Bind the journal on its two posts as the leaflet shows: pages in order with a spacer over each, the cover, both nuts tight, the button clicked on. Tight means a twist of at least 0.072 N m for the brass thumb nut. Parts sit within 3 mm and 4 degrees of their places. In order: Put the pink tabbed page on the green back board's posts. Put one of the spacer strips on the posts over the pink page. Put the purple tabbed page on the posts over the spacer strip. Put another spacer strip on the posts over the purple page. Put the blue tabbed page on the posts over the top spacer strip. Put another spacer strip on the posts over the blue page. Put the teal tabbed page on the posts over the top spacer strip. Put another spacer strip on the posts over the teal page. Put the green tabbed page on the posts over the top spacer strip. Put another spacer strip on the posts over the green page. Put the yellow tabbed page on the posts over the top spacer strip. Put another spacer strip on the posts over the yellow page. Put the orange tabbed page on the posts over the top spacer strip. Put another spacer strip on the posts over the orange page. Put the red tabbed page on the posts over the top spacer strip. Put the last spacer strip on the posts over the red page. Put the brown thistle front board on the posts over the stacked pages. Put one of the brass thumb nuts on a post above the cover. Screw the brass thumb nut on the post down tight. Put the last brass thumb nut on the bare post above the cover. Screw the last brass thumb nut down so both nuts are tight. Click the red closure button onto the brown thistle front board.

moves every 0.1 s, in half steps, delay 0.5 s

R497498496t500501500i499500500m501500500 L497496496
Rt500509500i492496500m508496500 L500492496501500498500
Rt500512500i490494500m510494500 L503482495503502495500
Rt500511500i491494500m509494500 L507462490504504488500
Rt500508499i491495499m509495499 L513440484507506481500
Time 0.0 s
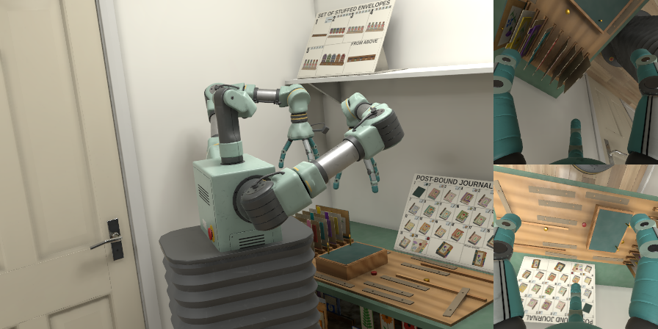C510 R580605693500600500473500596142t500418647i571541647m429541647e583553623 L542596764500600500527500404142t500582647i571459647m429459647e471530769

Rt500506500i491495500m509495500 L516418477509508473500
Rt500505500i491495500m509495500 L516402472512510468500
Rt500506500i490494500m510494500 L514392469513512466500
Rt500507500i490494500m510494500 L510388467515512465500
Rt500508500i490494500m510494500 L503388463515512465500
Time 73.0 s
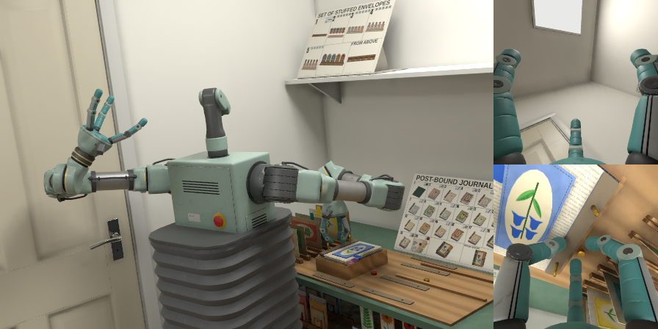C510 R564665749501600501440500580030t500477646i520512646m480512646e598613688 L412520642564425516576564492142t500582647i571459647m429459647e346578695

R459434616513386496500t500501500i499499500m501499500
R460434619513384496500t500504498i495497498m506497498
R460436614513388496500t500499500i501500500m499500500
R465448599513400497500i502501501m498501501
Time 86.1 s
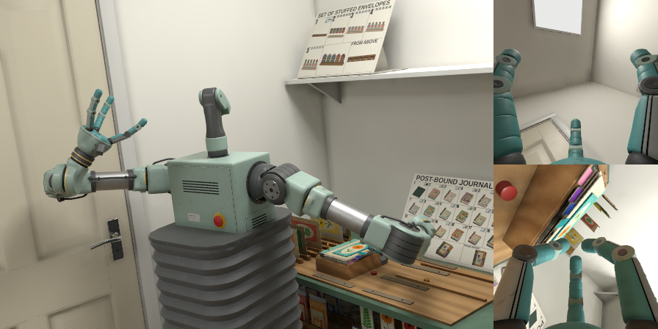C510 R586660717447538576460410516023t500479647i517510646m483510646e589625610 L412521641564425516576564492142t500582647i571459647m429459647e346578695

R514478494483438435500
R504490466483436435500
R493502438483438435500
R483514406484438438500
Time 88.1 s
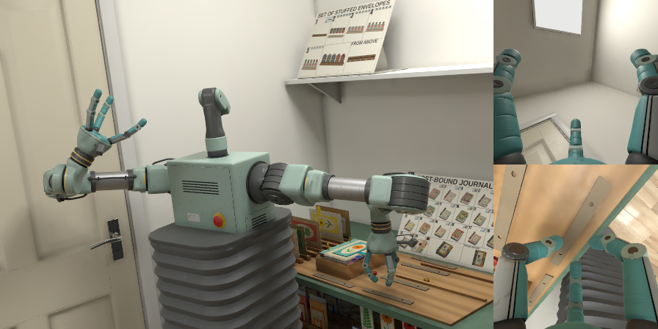C510 R587675667499600500423500437040t500472647i524514646m476514646e592593601 L412521641564425516576564492142t500582647i571459647m429459647e346578695

R498506499
R498514499501500498500
R498522499
R497524501t500504500i497498500m503498500
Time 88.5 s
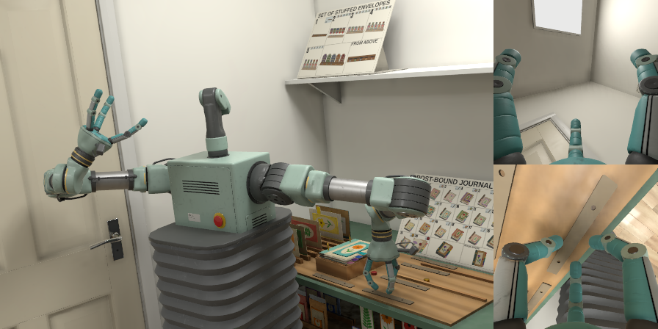C510 R587679667499600500423500437040t500472647i524514646m476514646e593595602 L412521641564425516576564492142t500582647i571459647m429459647e346578695

R498522499t500505500m504498500
R499518502t500505500i497498500
R499508502t500505500i497498500m504498500
Ri497498500m504498500
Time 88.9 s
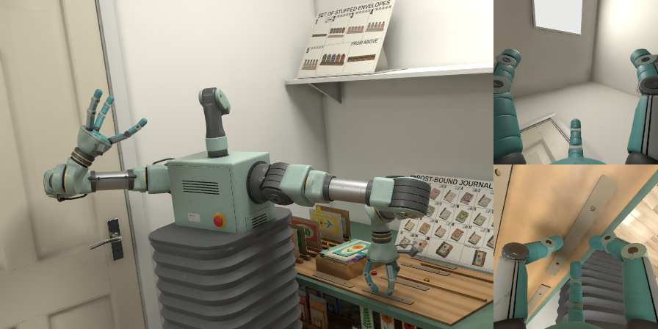C510 R587681667500600501423500437040t500472647i524514646m476514646e593595602 L412521641564425516576564492142t500582647i571459647m429459647e346578695

hold
R499502502500500500500i500500501m500499500
Rt500504498i496498498m504497498
Rt500506498i494496498m506496497
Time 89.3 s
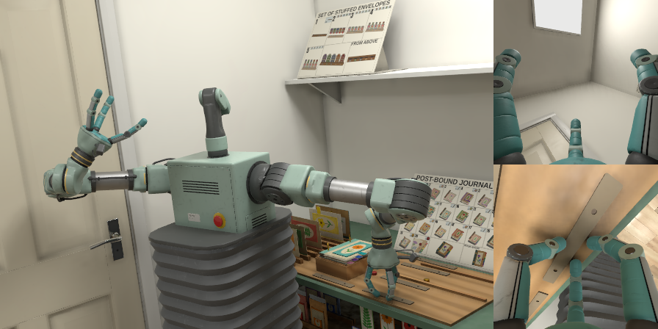C510 R587685667500600501423501437032t500477646i521513646m479512646e593597603 L412521641564425516576564492142t500582647i571459647m429459647e346578695

hold
Rt500505499i495496498m506496498
R499492502t500504498i495496497m506495497
R499482502i495496497
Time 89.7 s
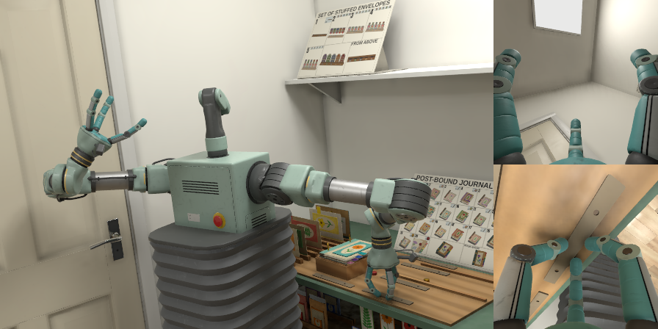C510 R587685667500600501422501437026t500480647i519511646m482511646e593597603 L412521641564425516576564492142t500582647i571459647m429459647e346578695

R499460502500502500500t500504498
R499436502500506500500
R499408506500518500500
R495396515500530500500
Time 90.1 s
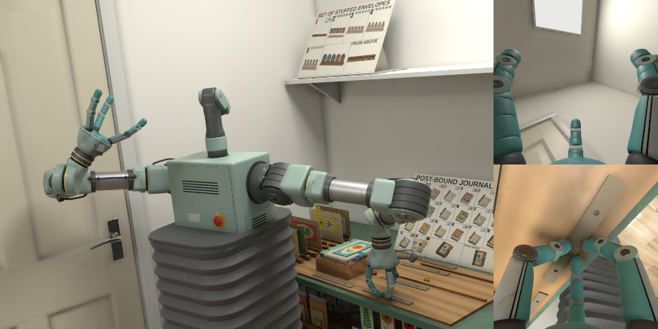C510 R587685667500600501422501437018t500484645i515510645m486510645e593597603 L411521641564425516576564492142t500582647i571459647m429459647e346578695

R490408537500546500500
R482434562499560502500
R475464597499568502500
R471480622497574501500e561578632
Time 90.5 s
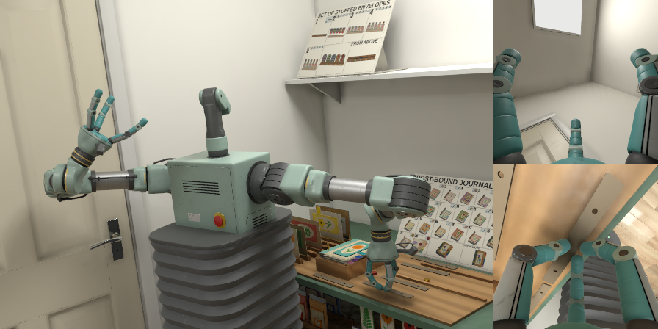C510 R587677667500600501421501438015t500483645i512509643m489509644e593594602 L412520641564425516576564492142t500582647i571459647m429459647e346578695

R467488640497574501500
R463488643497574501500
R461490644500574500500
R461490644500574500500
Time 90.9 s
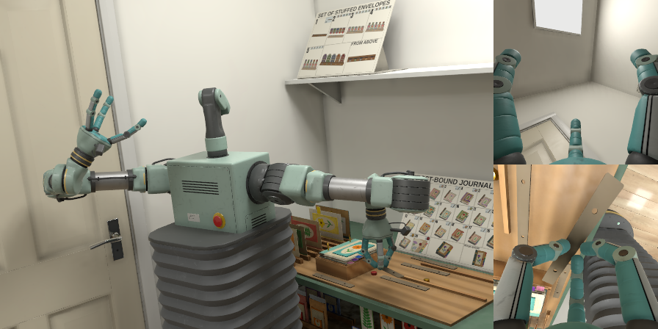C510 R585664672501600501409501459014t500483645i512509643m489509643e594593603 L411521641564425516577564492142t500582647i571459647m429459647e346578695

R461490642500574500500
R461488642500574500500e493514663
R463488638500574500500e487496648
R466488633501570498500e484476638
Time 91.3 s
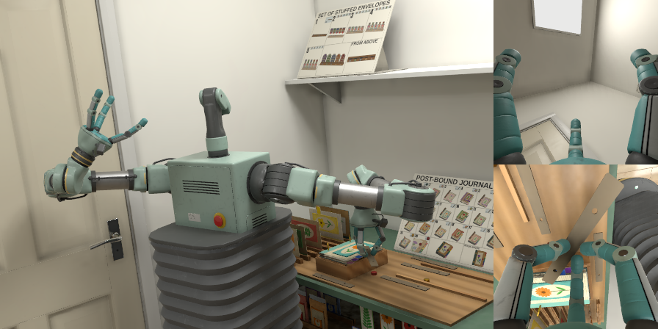C510 R579661697500600500400500508014t500483645i511509643m489508643e603606629 L412520641564425516576564492142t500582647i571459647m429459647e346578695

R470490612500560500500e479484613
R476494587503546499500e479486586
R484502553502528501500e484498548
R494508526503514499500e493496523
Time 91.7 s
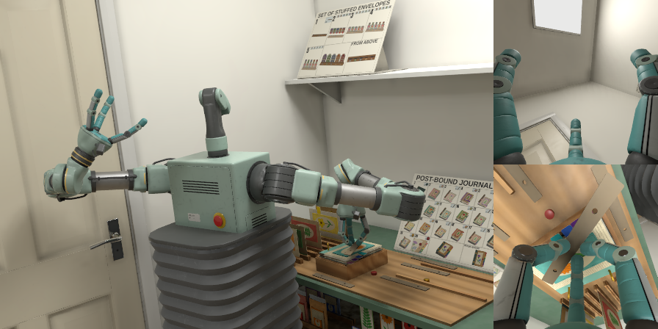C510 R573659723500600500414500551014t500483645i511509643m489508643e605614659 L412521641564425516576564492142t500582647i571459647m429459647e346578695

R498510508
hold
hold
hold
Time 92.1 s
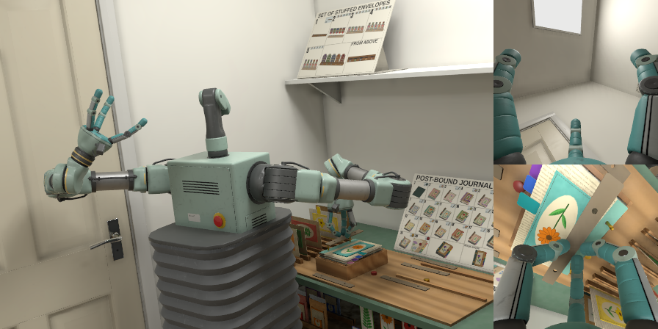C510 R568658742500600499437501578014t500483645i511509643m489509643e601611681 L412520642564425516576564492142t500582647i571459647m429459647e346578695

R499498497500502500500
hold
hold
R496498503
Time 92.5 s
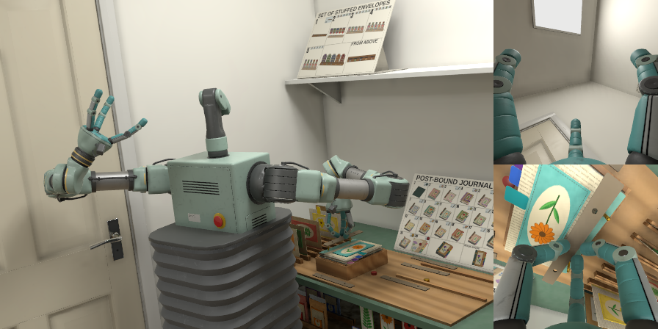C510 R568660744500600500440500580014t500483645i511509643m489509643e600611684 L412520641564425516576564492142t500582647i571459647m429459647e346578695

R491498509
R484498519499498502500
R481500524
R483500520
R488502514
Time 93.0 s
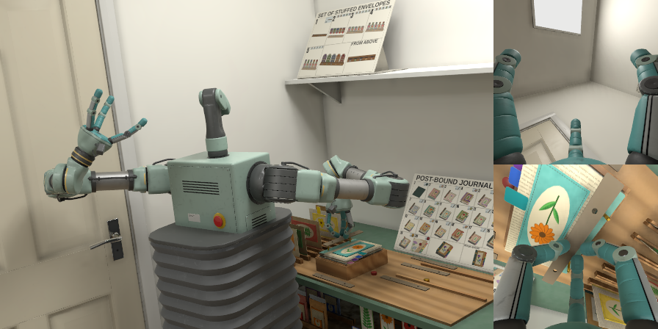C510 R568660744500600500440500580014t500483645i511509643m489509643e600611684 L412520642564425516576564492142t500582647i571459647m429459647e346578695

R495506506
R497514501
R499524497
R499530497
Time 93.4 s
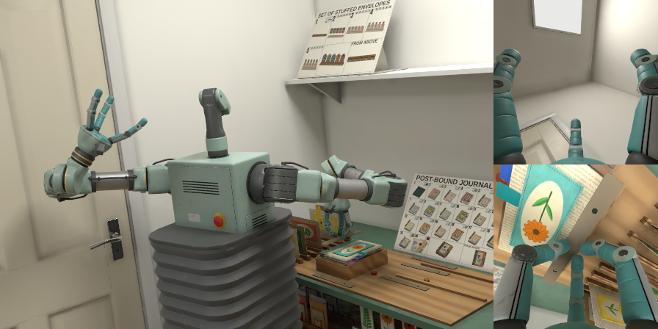C510 R566660746499600500440500580014t500483645i511509643m489509643e599611687 L412520641564425516576564492142t500582647i571459647m429459647e346578695

R499528497
R498522499
hold
hold
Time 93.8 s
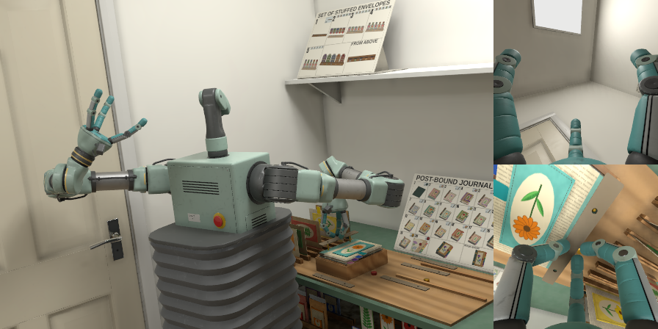C510 R564662749499600499440500580014t500483645i511509643m489509643e598612689 L412520642564425516576564492142t500582647i571459647m429459647e346578695

hold
R499498497
hold
hold
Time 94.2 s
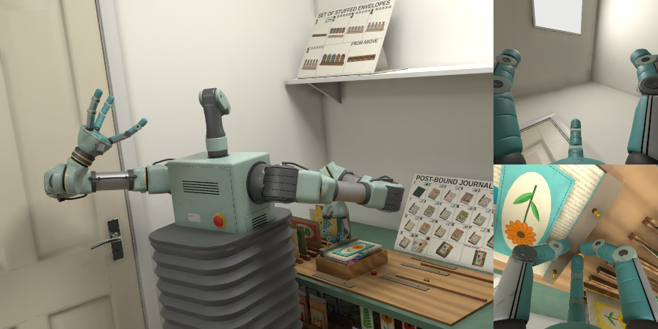C510 R564667749499600499440500580014t500483645i511509643m490509643e597615688 L412520642564425516576564492142t500582647i571459647m429459647e346578695

hold
hold
R500496496
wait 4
Rt500502499i502499501m499498500
Rt500498500i506501502m494501502
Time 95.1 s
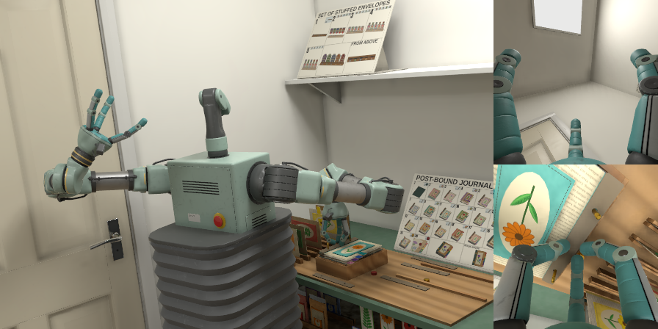C510 R564668749499600499440500580014t500483645i511509643m490509643e597616688 L412520642564425516576564492142t500582647i571459647m429459647e346578695

Rt500494501i509503503m491503503
Rt500494501i508503503m490503503
R498498499m494503502
Ri502501501m497501501
hold
R498496499
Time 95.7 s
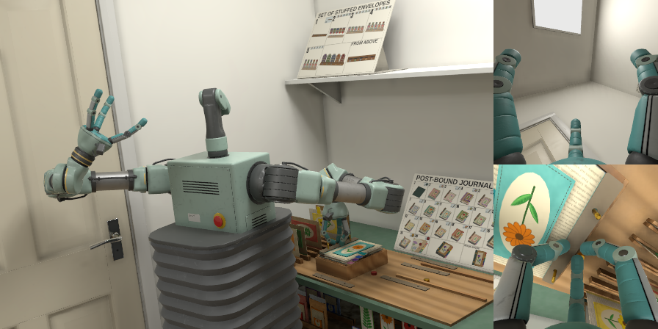C510 R564667749499600499440500580016t500482645i513509644m489509644e597616688 L412520642564425516576564492142t500582647i571459647m429459647e346578695

R498480499
R495462502500496500500
R483452512502484501500
R464452522503468499500t500504500i496498500m504498500
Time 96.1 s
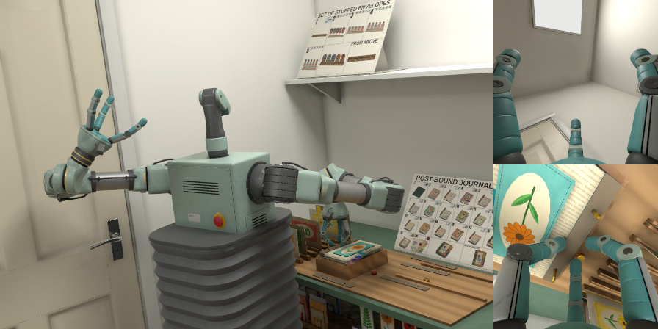C510 R564667749499600499440500580031t500477646i520512647m480512647e597616688 L412520641564425516576564492142t500582647i571459647m429459647e346578695

R441448542508440497500t500502500i497498499m504498499
R422438557511414496500t500506498i492495497m508495497
R405430568515390497500t500501500i499499500m501499500
R398426572515378497500t500503499i496498499m504498499
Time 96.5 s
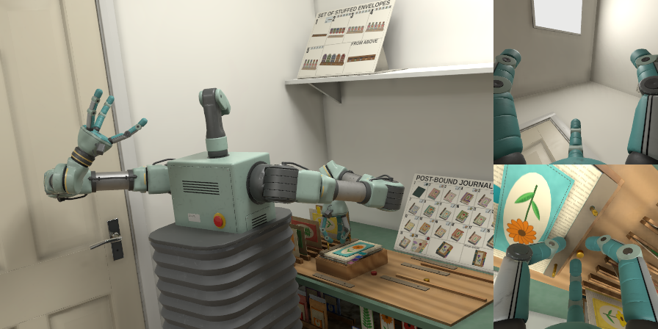C510 R564664749499600500439500579031t500477646i520512647m479512647e598614688 L412520641564425516576564492142t500582647i571459647m429459647e346578695

R398424574515374497500t500500501i502501501m498501501
R400426573515376497500t500501500i498499499m503499499
R411436565515388497500t500498501i502501501m499501501
R425456554514404498500t500499501m499501501
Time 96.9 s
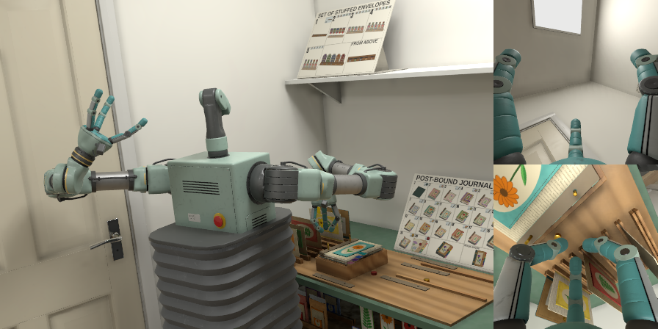C510 R553654757500600504413498550020t500481646i515509645m485509645e595607697 L412520641564425516576564492142t500582647i571459647m429459647e346578695

R449498535510434498500m498501501
R470540519507460499500
R487560507503482499500
R496556500
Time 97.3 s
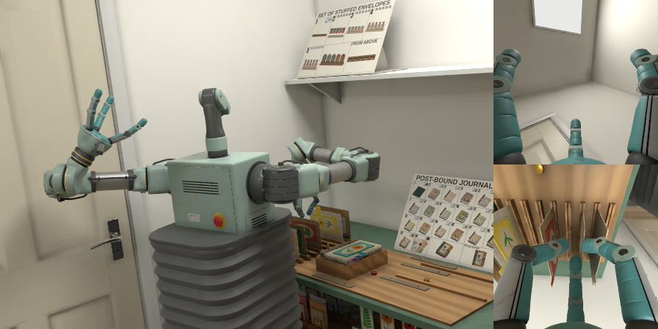C510 R535642771496599512403499477019t500482646i515508645m486508645e587594712 L411520642564425516577564492142t500582647i571459647m429459647e346578695

R499534497
hold
hold
hold
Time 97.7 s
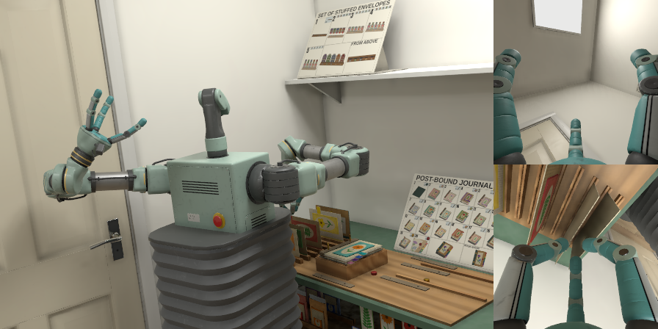C510 R526643778492599515419502441022t500480647i516509646m484509646e580591719 L411521642564425516577564492142t500582647i571459647m429459647e346578695

hold
hold
hold
hold
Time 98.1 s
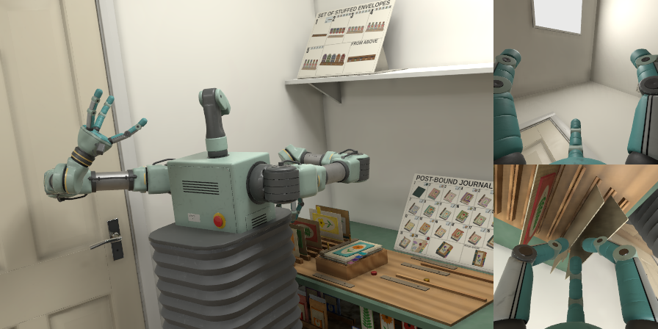C510 R526649778492599515420502440022t500480647i516509646m484509646e580596719 L412520642564425516576564492142t500582647i571459647m429459647e346578695

R502498496
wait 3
R499502497502500501500
R498510499t500505499i497498500m503498500
R497522501t500506499i496498500m504498500
R498532504t500505500m504498500
R498530504t500504500i496498500m504497500
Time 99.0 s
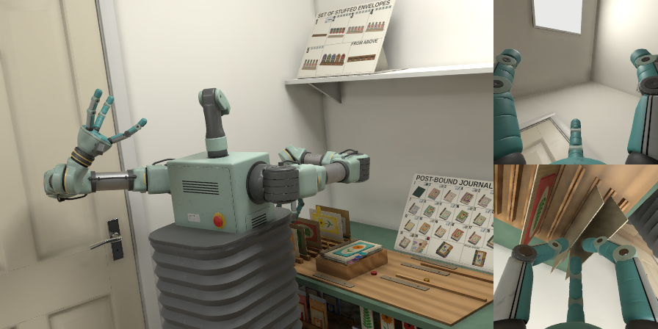C510 R526649778492599515420502440022t500480647i516509646m484509646e580596719 L411520642564425516576564492142t500582647i571459647m429459647e346578695

R499524502502500501500t500504500i496498500m504497500
Rt500505500i496498500m504497500
R499504497t500504500i496498500m505498500
Ri496497500m503499500
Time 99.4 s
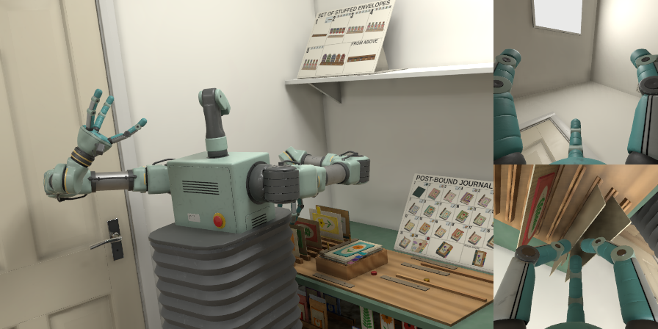C510 R526652778492598515420502440015t500485646i514508646m486508647e580598719 L411520642564425516576564492142t500582647i571459647m429459647e346578695

Rt500499500i496497500m500500499
Ri495496500
Rt500506497i493495496m508495496
Rt500516492i483490487m519489488
